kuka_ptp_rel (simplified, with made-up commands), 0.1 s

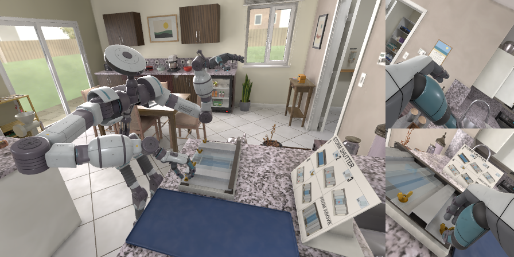R joints 110 68 -100 128 42 -42 53, 646 -182 77, 20 11 -97, 86 46 23, 23, tips 21 37 153, 34 80 154, 9 81 154. L joints 72 33 8 135 17 -95 83, 654 374 563, 90 -35 -24, -42 -85 -33, 119, tips 21 14 152, 30 -130 154, 6 -130 154. Torso joints 480. Base. Camera 1141 -798 731, -52 74 -44, 83 56 -5

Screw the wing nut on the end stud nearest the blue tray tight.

R: PTP_REL {A1 0.00, A2 -0.06, A3 0.00, A4 -0.04, A5 0.00, A6 -0.03, A7 0.01}
R: GRIP(18.5)
R: SET_thumb({thumb_x -0.2, thumb_y 1.3, thumb_z 0.1})
L: PTP_REL {A1 -0.05, A2 0.00, A3 0.04, A4 -0.05, A5 0.02, A6 0.07, A7 -0.02}
